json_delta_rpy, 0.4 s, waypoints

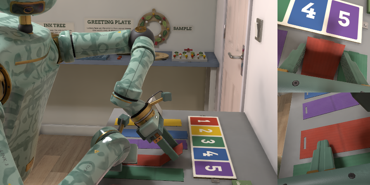R 431 9 709, -2 83 -56, 100 2 0, 0. L 582 36 731, 65 0 -76, 1 -100 1, 68. Base. Camera 583 -962 1200, -10 95 -29, 99 10 0

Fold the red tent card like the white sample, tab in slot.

{"right": {"position": {"x": 0.0, "y": -0.8, "z": -5.0}, "rotation": {"roll": -0.7, "pitch": 0.3, "yaw": 0.0}}, "left": {"position": {"x": -14.1, "y": -1.7, "z": 6.2}, "rotation": {"roll": 0.6, "pitch": -15.2, "yaw": -0.6}, "grip": 0.59}, "base": {"forward": 0.0, "left": -0.1, "turn_left": 0.0}}
